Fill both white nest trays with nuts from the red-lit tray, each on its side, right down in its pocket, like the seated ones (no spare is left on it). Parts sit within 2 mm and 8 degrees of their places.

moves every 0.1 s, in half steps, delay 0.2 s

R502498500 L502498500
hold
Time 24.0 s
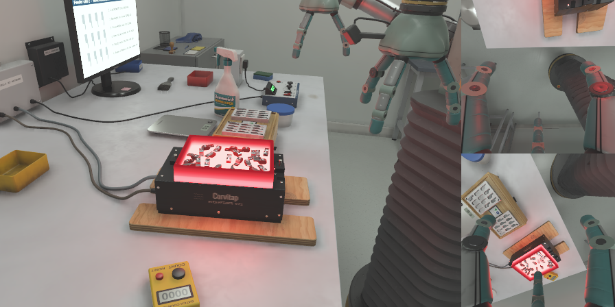C526 R552539487500600500530500405142t500418647i571541647m429541647e576500550 L566545384500600500470500595142t500582647i571459647m429459647e629500355

hold
L504498501
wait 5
R504498499500498500500t500501500i499500500m501500500 L507498497
R503498486500488500500t500509500i492496500m508496500 L521498486
R501496472500476500500t500512500i490494500m510494500 L543498470
R501496453500460500500t500511500i491494500m509494500 L572496447
R500496437500446500500t500508499i491495499m509495499 L595498429
R499498422500436502500t500506500i491495500m509495500 L615498412
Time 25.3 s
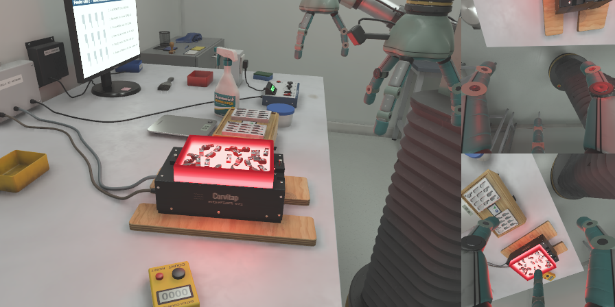C526 R552540485500600500535500406132t500426647i564537647m436537647e576500548 L569545382500600500470500595142t500582647i571459647m429459647e632500353

R498498414500428502500t500505500i491495500m509495500 L629498405
R499498410500424502500t500506500i490494500m510494500 L633498402
R499498412500424500500t500507500i490494500m510494500 L633498404
R497498420500430500500t500508500i490494500m510494500 L623498412
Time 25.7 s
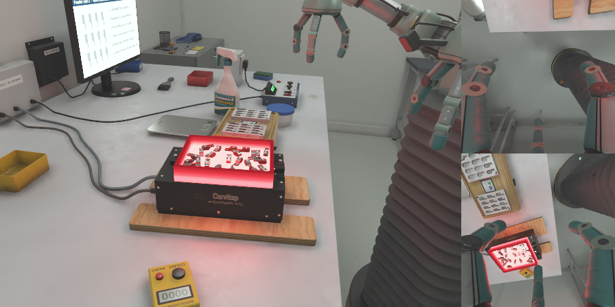C526 R552539474500600500564500423109t500435647i553531647m447531647e574498538 L585545369500600500470500595142t500582647i571459647m429459647e648501340

R497498430500438500500t500508500i490494500m510494500 L609498423
R498498447498450502500t500508500i490494500m510494500 L585498441
R499498461498462502500t500508500i490494500m510494500 L565498458
R499498475498474500500t500508500i489494500m511494500 L542498474
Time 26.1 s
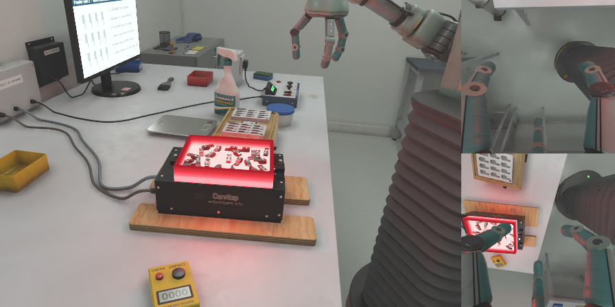C526 R551539460500600501589500454085t500444647i542524647m458524647e573496525 L605545353499600500470500595142t500582647i571459647m429459647e670505331

R499498485500484500500t500511500i489494500m511494500 L525496485
Rt500512500i489494500m511494500 L514496492
Rt500512500i489494500m511494500
Rt500512500i489493500m511493500
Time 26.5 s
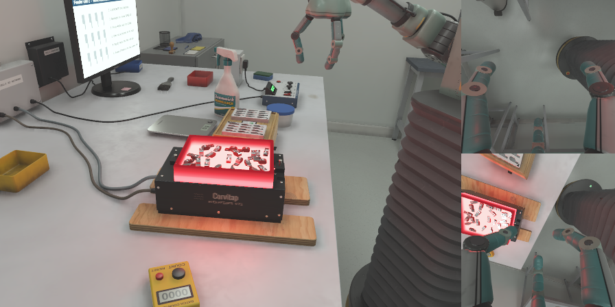C526 R550539454500600500596500471060t500455647i529517647m471517647e573495519 L613545347500600500470500595142t500582647i571459647m429459647e678507329

Rt500512500i495497500m505497500
Rt500513500i495497500m505497500
Rt500513500
Rt500503498i493496497m507496497
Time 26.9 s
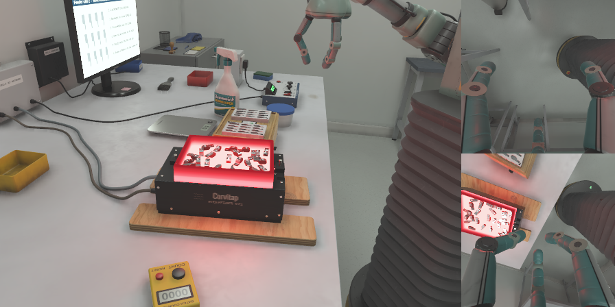C526 R550539453500600500596500472031t500470647i518510647m482510647e573495519 L614545346500600500470500595142t500582647i571459647m429459647e679508329

R503498505t500510495i483490491m517490491
R505496507t500503499i496498498m504498498 L503496507
Rt500510498i492495496m508495496 L503494507
Rt500513495i488493492m512493492
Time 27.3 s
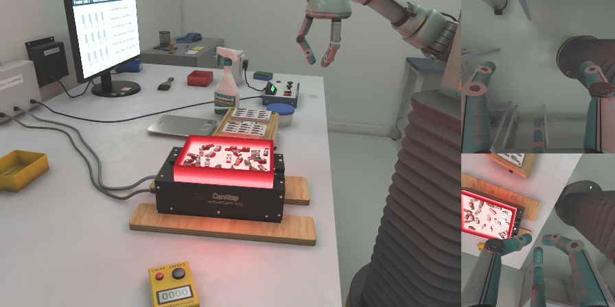C526 R550539453500600500596500472013t500481645i511506644m489506644e573495519 L614545346500600500470500595142t500582647i571459647m429459647e679508329

Rt500498502i507504503m493504503
hold
hold
B501501499
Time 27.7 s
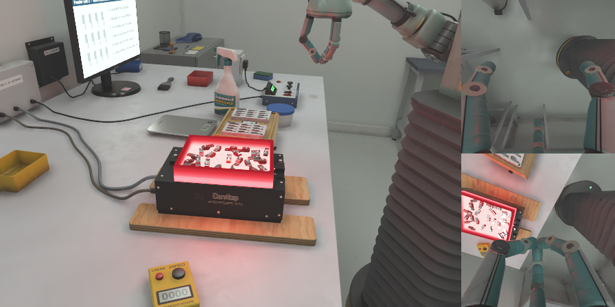C526 R551539454500600500596500472000t500490643i506502642m494502642e573495519 L614545347500600500470500595142t500582647i571459647m429459647e679507329

Ri502502501m498502501 B506506495
Ri501501501m499501501 B513513490
B521521484
B528527479
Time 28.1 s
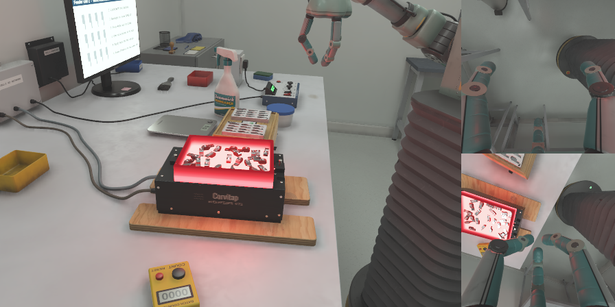C526 R550539454500600500596500472017t500483646i514508646m486508646e573495519 L613544347500600500471500596142t500582647i571459647m429459647e678507328

R498500491500500500500 B534533474
B540538470
B544542467
B547544465
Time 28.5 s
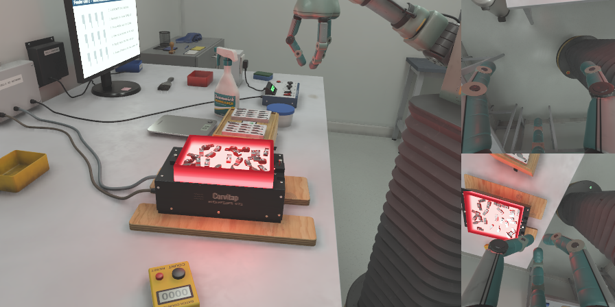C526 R541539448500600500594500466018t500483646i515509647m485509647e568495511 L598545337500600500476500597142t500582647i571459647m429459647e661507315

B548546464
B549547463
B548546463
B547544465
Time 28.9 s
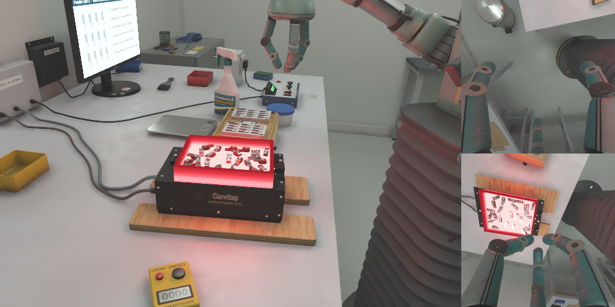C526 R526539438500600500590500456018t500483646i515509647m485509647e559495499 L571545322500600500487500599142t500582647i571459647m429459647e631507293

B543541468
B539537470
B534532474
B527527479
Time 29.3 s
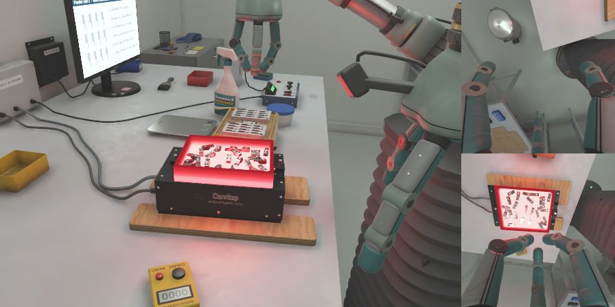C526 R509539430500600500585500447018t500483646i515509647m485509647e549495488 L541545310500600500497500600142t500582647i571459647m429459647e599507276

B520520485
B513513490
R507496505
hold
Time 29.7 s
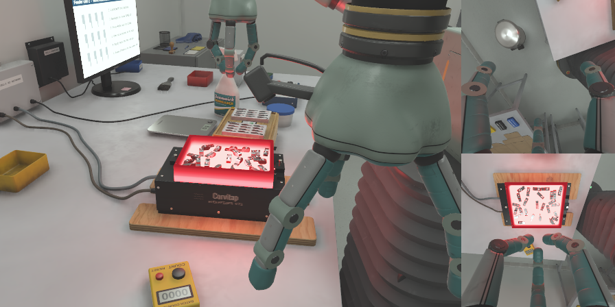C526 R498539427500600500581500442018t500483646i515509647m485509647e543495482 L523545305500600500504500600142t500582647i571459647m429459647e578507266

hold
hold
hold
hold
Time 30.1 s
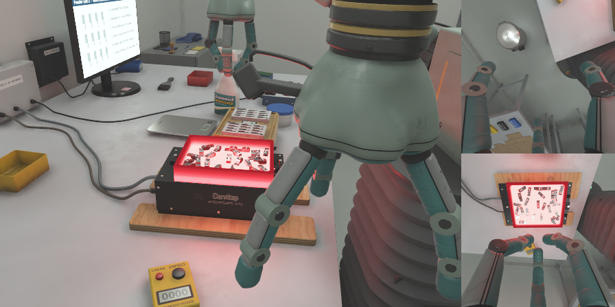C526 R498539427500600500581500441018t500483646i515509647m485509647e542495481 L522544305500600500505500600142t500582647i571459647m429459647e576507265

hold
hold
hold
hold
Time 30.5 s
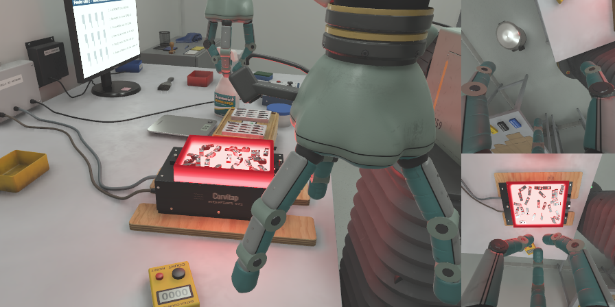C526 R497539426500600500581500441018t500483646i515509647m485509647e541495480 L521545304500600500504500600142t500582647i571459647m429459647e576507265

hold
hold
R502518500
R502542502
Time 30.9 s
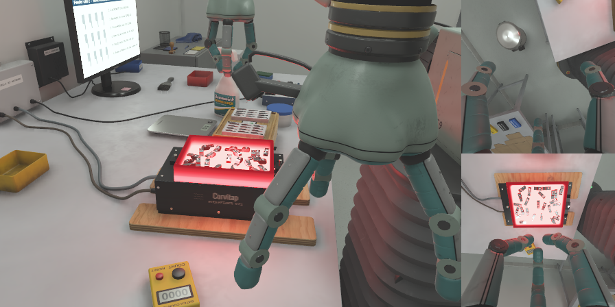C526 R498539427500600500581500441018t500483646i515509647m485509647e542495480 L521545304500600500505500600142t500582647i571459647m429459647e576507265

R502572502
R500594502
R502602500
R502600498
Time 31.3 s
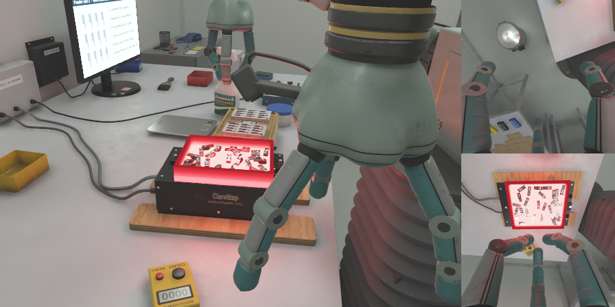C526 R498545427500600500581500441018t500483646i515509647m485509647e540498482 L521545304500600500504500600142t500582647i571459647m429459647e576507265

R502584498
R502564498
R502542500
R502524502
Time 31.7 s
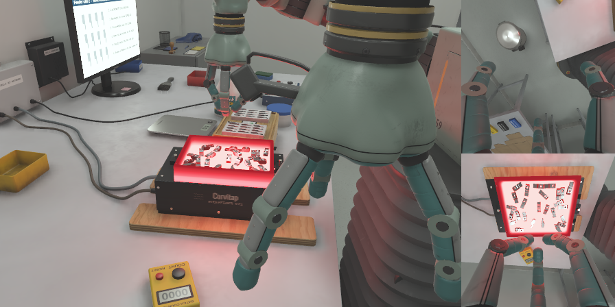C526 R497561426500600500581500441018t500483646i515509647m485509647e537509485 L521545304500600500505500600142t500582647i571459647m429459647e576507265

R502512502
hold
hold
hold
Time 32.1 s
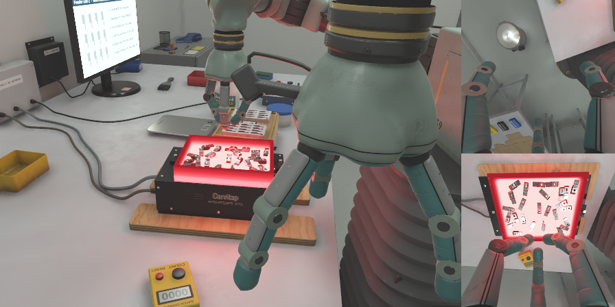C526 R497567426500600500581500441018t500483646i515509647m485509647e536512485 L521545304500600500504500600142t500582647i571459647m429459647e576507265

R507510507499488494500
R509524516497476485500
R511542527495460475500
R512556533492448468500
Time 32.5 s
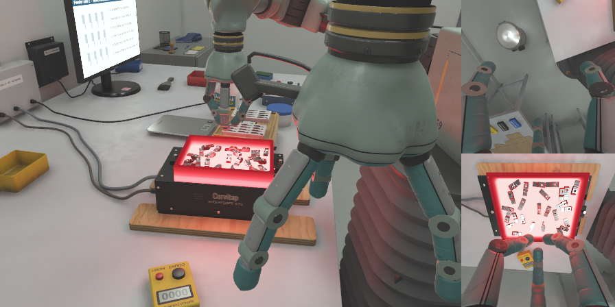C526 R498568426501600500583499444018t500483646i515509647m485509647e536513485 L521545304500600500504500600142t500582647i571459647m429459647e576507265

R513562535488442465500
R513558535486444467500
R513550529487454473500
R512536523488464479500
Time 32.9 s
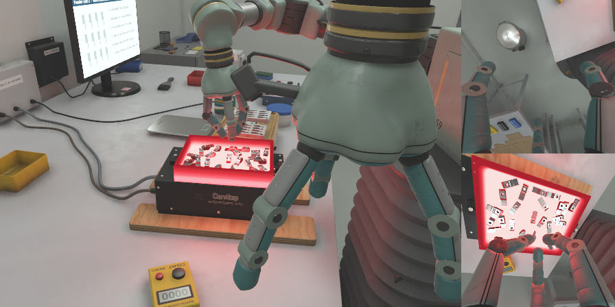C526 R500577431519598498593481469018t500483646i515509647m485509647e535517486 L521545304500600500504500600142t500582647i571459647m429459647e576507265

R509524516492476486500
R506514511496486491500
R505506507497492495500
hold
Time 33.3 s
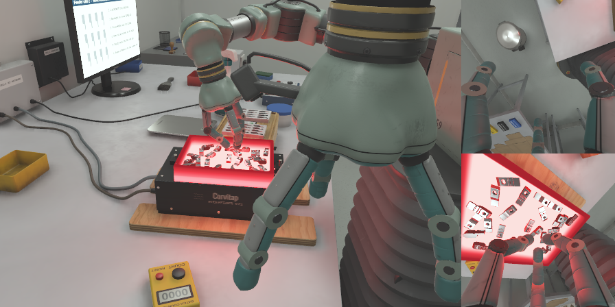C526 R501583434531595497594469489018t500483646i515509647m485509647e534521486 L521545304500600500505500600142t500582647i571459647m429459647e576507265

hold
hold
hold
R502504500500494500500
R502510500500490500500
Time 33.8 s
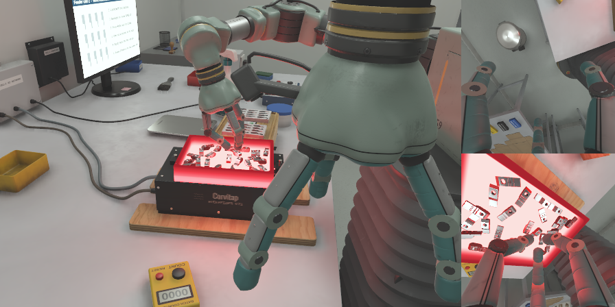C526 R502584435533594497594467492018t500483646i515509647m485509647e534522486 L521545304500600500504500600142t500582647i571459647m429459647e576507265

R502522500500490500500
R502532500
R504534501
R502528502
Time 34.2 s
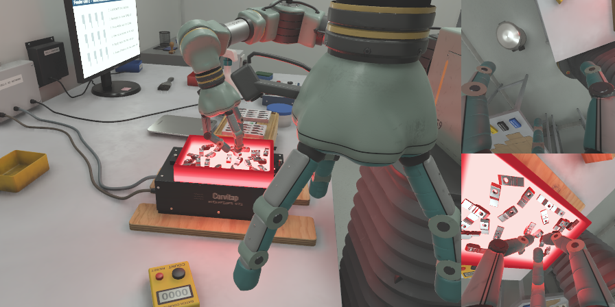C526 R502586435533594498594467496018t500483646i515509647m485509647e533523485 L521545304500600500504500600142t500582647i571459647m429459647e576507265

R500516502
R495510503
R493506503t500497502
R491506502t500495503
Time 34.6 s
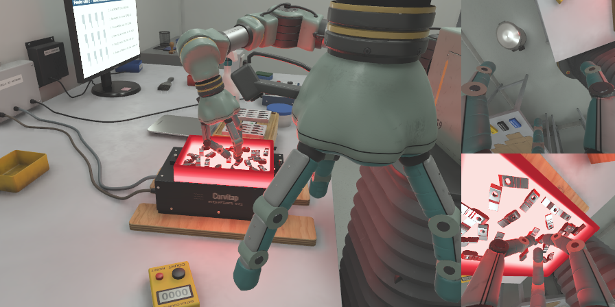C526 R501590435532595498595468496016t500486645i515509647m485509647e533525485 L521545304500600500504500600142t500582647i571459647m429459647e576507265

R491504502t500493504
R489502502t500491504
R491502502t500490504
R489502502t500489505
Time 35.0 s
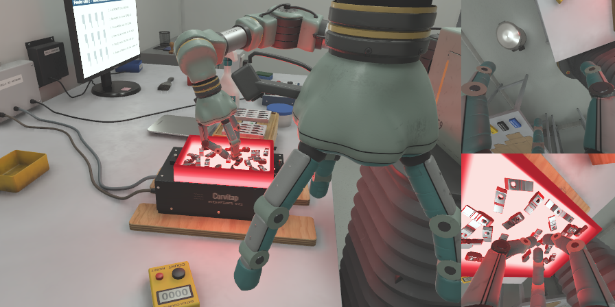C526 R499590435533595498594467496014t500489644i515509647m485509647e532526483 L521545304500600500504500600142t500582647i571459647m429459647e576507265

R491498502t500495502
R489488502t500502499
R491478502t500503498
R495466503
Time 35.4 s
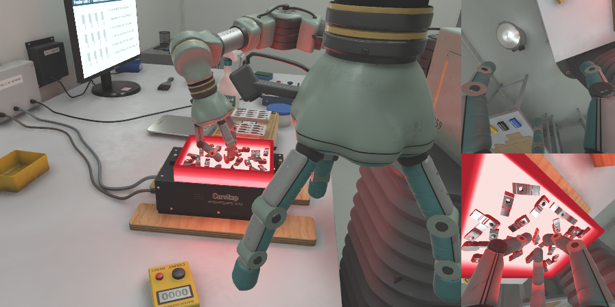C526 R497591435533594499594467496021t500479648i515509647m485509647e532526482 L521545304500600500505500600142t500582647i571459647m429459647e576507265

R500454502501504504500t500502499
R502446502504512509500
R506448501508530522500
R510458502512548533500
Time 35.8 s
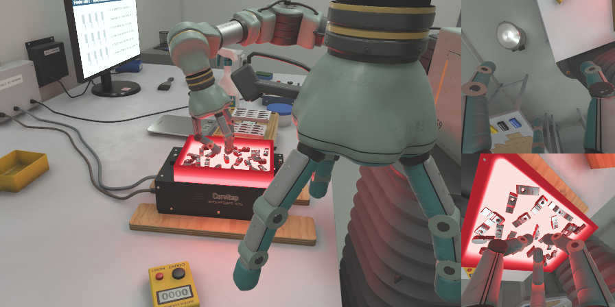C526 R496586435532595499595468495019t500483647i515509647m485509647e532523481 L521545304500600500504500600142t500582647i571459647m429459647e576507265

R512478500512558541500
R512500500510558541500
R508520500506548534500
R506530499501536525500
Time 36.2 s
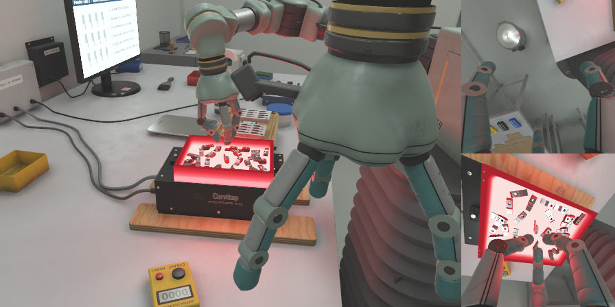C526 R497580435514599499594486470018t500483646i515509647m485509647e535519487 L521545304500600500504500600142t500582647i571459647m429459647e576507265

R504528501
R504520503500510508500
hold
hold
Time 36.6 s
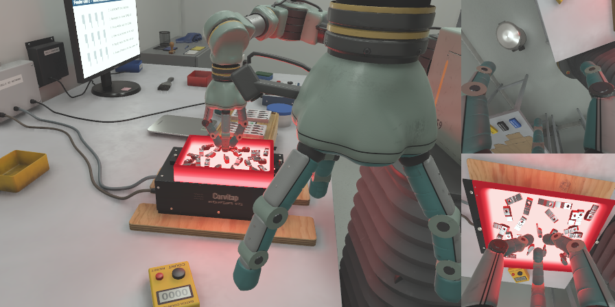C526 R497585435501600500588499452018t500483646i515509647m485509647e537522493 L521545304500600500504500600142t500582647i571459647m429459647e576507265

hold
hold
R506504501500492500500
R508510502500486500500
R508516502
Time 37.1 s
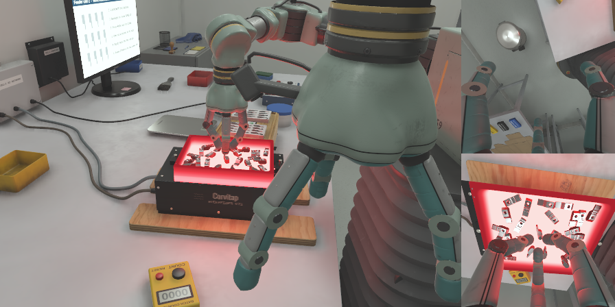C526 R497586435500600500587500451018t500483646i515509647m485509647e537523493 L521545304500600500505500600142t500582647i571459647m429459647e576507265

R506518501500492500500
R504518501
R504518501
R504514501
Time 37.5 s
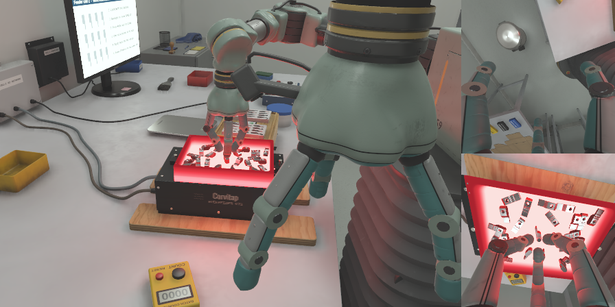C526 R498588435500600500590500457018t500483646i515509647m485509647e537524493 L521545304500600500504500600142t500582647i571459647m429459647e576507265

R504510503t500504500i496498500m504498500
R502504502t500505500m505497500
Ri495497500
Rt500505500i495497500m505497500
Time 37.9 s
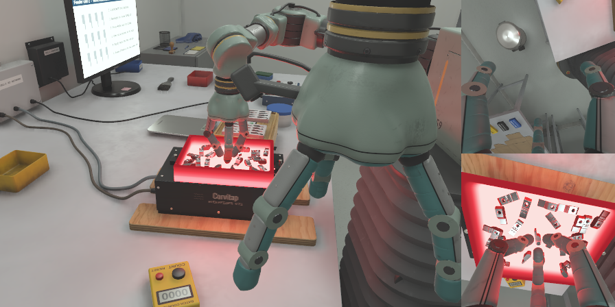C526 R498591435500600500590500457017t500484646i514508647m485508647e537526493 L521545304500600500504500600142t500582647i571459647m429459647e576507265

Rt500505500i495497500m505497500
Rt500505500i495497500m505497500
Rt500502499i496498498m504498498
Rt500503497i492496495m507496495
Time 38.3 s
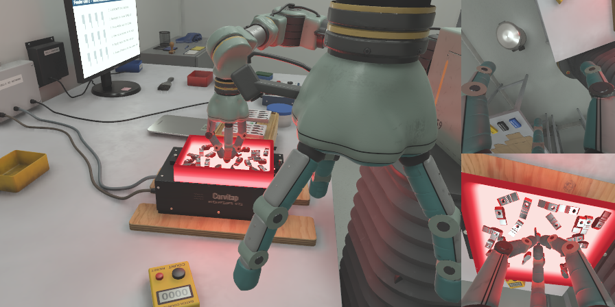C526 R498591435500600500590500457005t500490647i510506647m491505647e537526493 L521545304500600500504500600142t500582647i571459647m429459647e576507265

Ri493496495
Rt500504497i493496495m506496495
Ri492495495m507496496
Rt500506497i491495494m508496495
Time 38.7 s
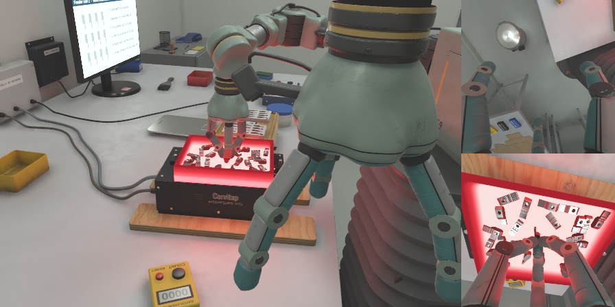C526 R498591435500600500590500457001t500491646i507505647m493503646e537526493 L521545304500600500504500600142t500582647i571459647m429459647e576507265

Rt500507496i490494493m509495494
Rt500508496i489493492m510495493
Ri488493492m511494493
R504490503
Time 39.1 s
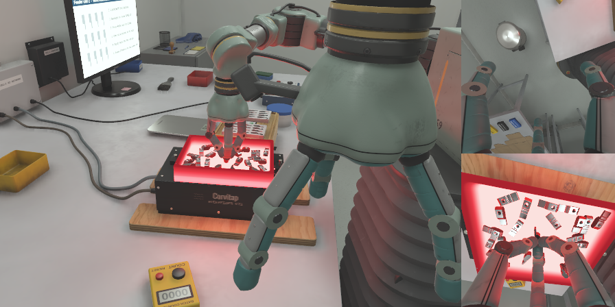C526 R498591435500600500590500457001t500491645i507505646m493503645e537526493 L521545304500600500505500600142t500582647i571459647m429459647e576507265

R504482503
R502468502
R502462500
R502462500
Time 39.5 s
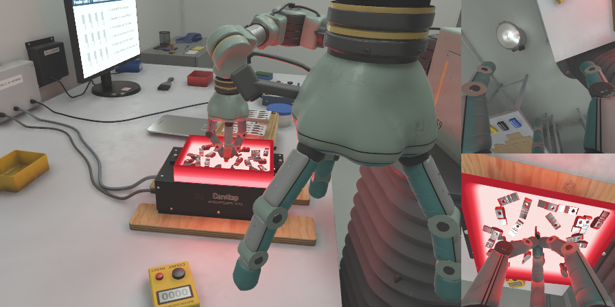C526 R498590435500600500590500457000t500491645i506505646m494503645e537526493 L521545304500600500504500600142t500582647i571459647m429459647e576507265

R502468500
R502478502
R502486502
R504490503
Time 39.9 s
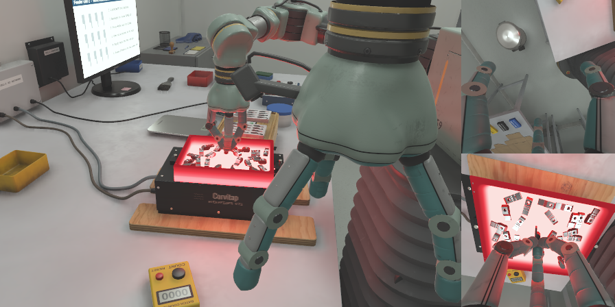C526 R498585435500600500590500457000t500491645i506505646m494502645e537522493 L521545304500600500504500600142t500582647i571459647m429459647e576507265

hold
hold
hold
hold
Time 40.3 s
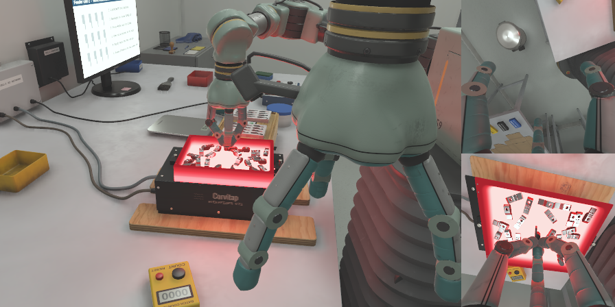C526 R498583435500600500590500457000t500491645i506505646m494502645e537521493 L521545304500600500504500600142t500582647i571459647m429459647e576507265

R503494525498514500500
R504492552498530500500
R507490591500552500500
R509490620500570500500
R508492644500586500500
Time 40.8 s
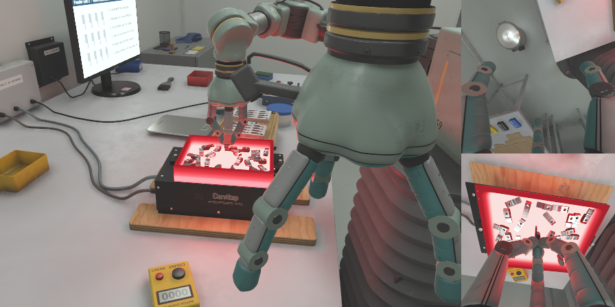C526 R498583437500600500588500452000t500491645i506505646m494502645e539521496 L521545304500600500504500600142t500582647i571459647m429459647e576507265

R510494659500594500500
R510498665500600500500
R512498669500602500500
R512500669500602500500
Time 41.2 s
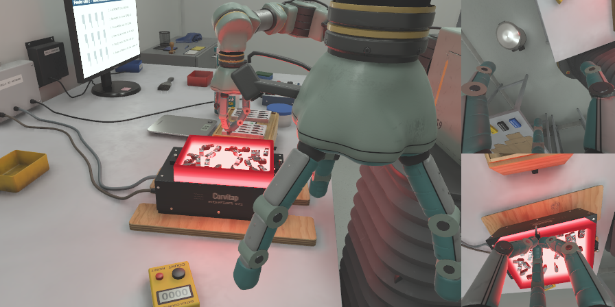C526 R499582459500600500559500419000t500491645i506505646m494502645e548523510 L521545304500600500505500600142t500582647i571459647m429459647e576507265

R511500671500602500500
R511502671502602498500
R512504667502600498500
R511506653502592500500
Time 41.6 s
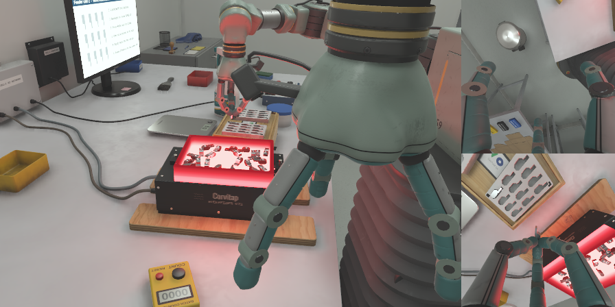C526 R501582486500600499506499400000t500491645i506505646m494502645e561526523 L521545304500600500504500600142t500582647i571459647m429459647e576507265

R510508634500580500500
R508508605500564500500
R507508581500548500500
R505506550502532500500
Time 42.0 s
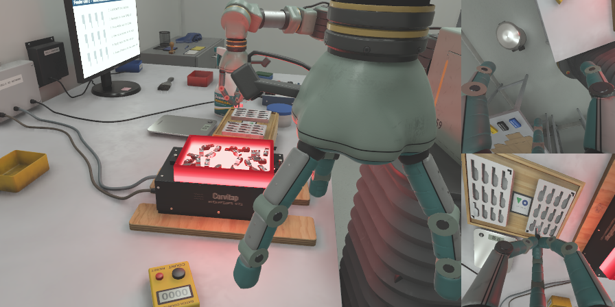C526 R502583512500600500454500411000t500491645i506505646m494502645e571528530 L521545305500600500504500600142t500582647i571459647m429459647e576507265

R504506529502518500500
hold
R503500505502504500500
hold
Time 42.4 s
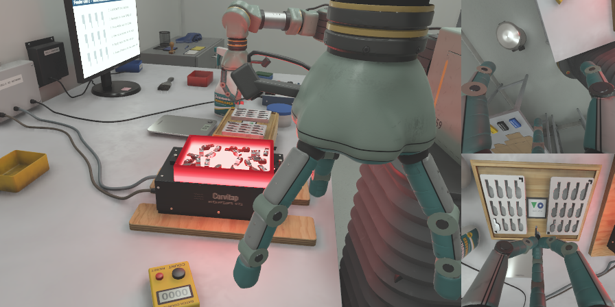C526 R503585522500600500435500424000t500491645i506505646m494502645e573530532 L521545305500600500504500600142t500582647i571459647m429459647e576507265

hold
hold
hold
hold
R500496498
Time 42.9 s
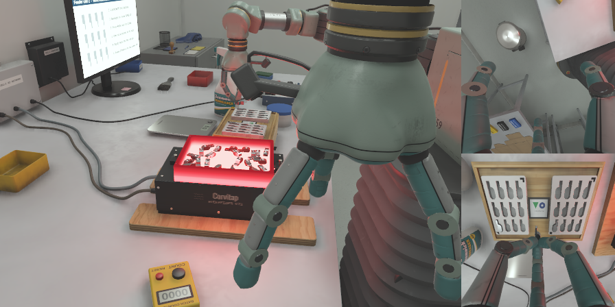C526 R503585523500600500434500425000t500491645i506505646m494502645e573530532 L521545305500600500505500600142t500582647i571459647m429459647e576507265

R501496496
hold
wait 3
R504474501
R511450504498498500500
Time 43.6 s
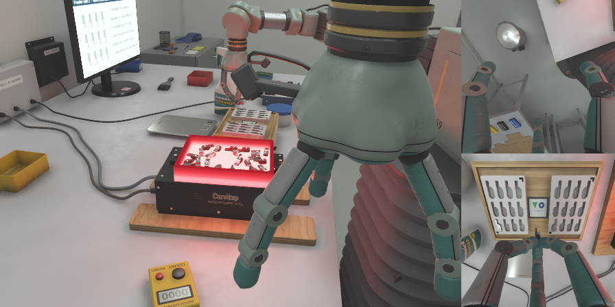C526 R503585523500600500434500425000t500491645i506505646m494502645e573530532 L521545305500600500504500600142t500582647i571459647m429459647e576507265

R535430517498496500500
R565432531498492498500
R591474544498490498500
R602526551499490496500
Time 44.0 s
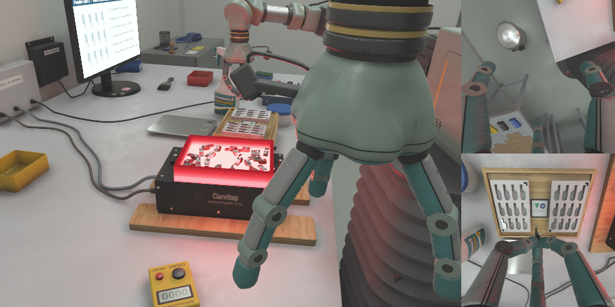C526 R506578524500600500435500424000t500491645i506505646m494502645e575527532 L521545305500600500504500600142t500582647i571459647m429459647e576507265

R587572544499492496500
R561592530
R534586515498496498500
R517570505
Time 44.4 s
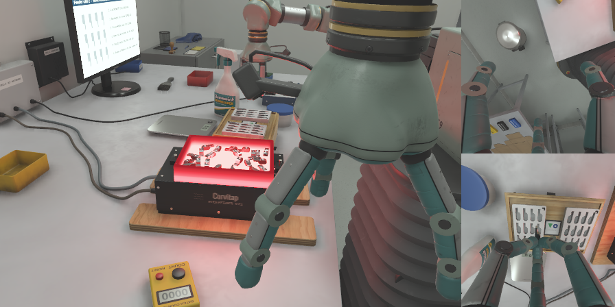C526 R520582531502600499439500421000t500491645i506505646m494502645e588529538 L521545305500600500504500600142t500582647i571459647m429459647e576507265

R510546502
R506526499
hold
hold
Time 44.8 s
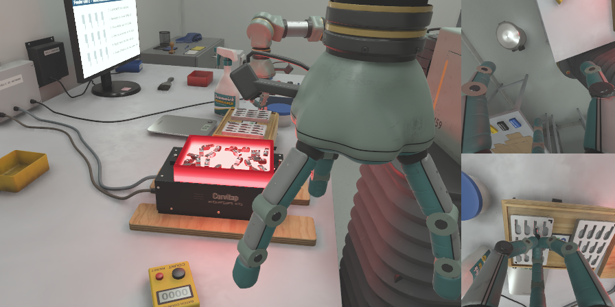C526 R523593533503600499440501420000t500491645i506505646m494502645e592534540 L521545305500600500505500600142t500582647i571459647m429459647e576507265

R502500500
hold
hold
hold
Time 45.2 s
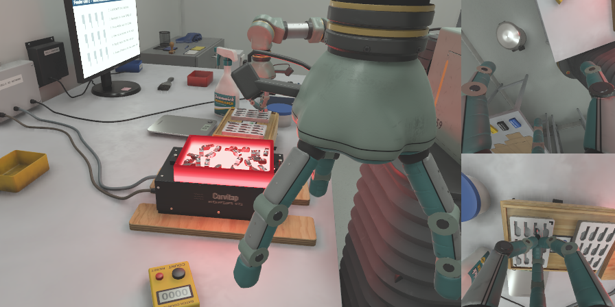C526 R524595533503600499440500420000t500491645i506505646m494502645e592535540 L521545305500600500504500600142t500582647i571459647m429459647e576507265

R502496498
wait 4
R502504500
R504510501
R504514501
R504512501
